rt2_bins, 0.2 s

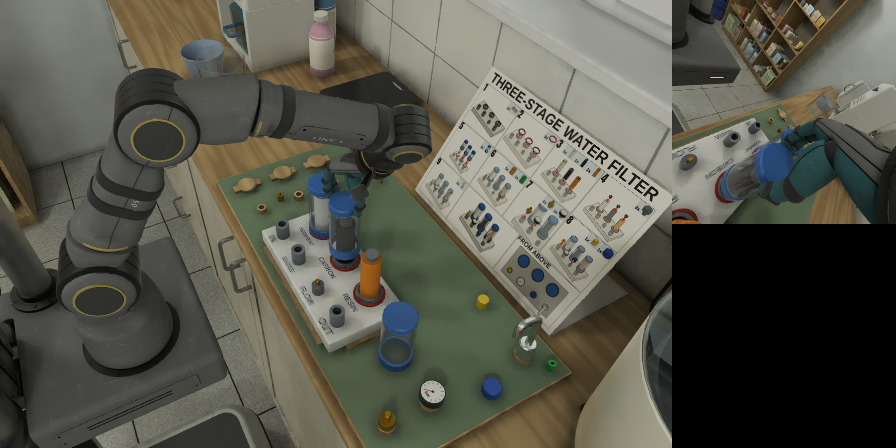R 444 2 193, 0 -1 -100, -25 97 -1, 48, tips 13 9 104, 18 71 105, 3 70 105. Base. Camera 133 -571 822, 32 61 -72, 89 -46 -1

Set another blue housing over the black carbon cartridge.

0 128 128 123 128 128 208 150 127 128 127 128 128 128 128 128 128 128 128 128
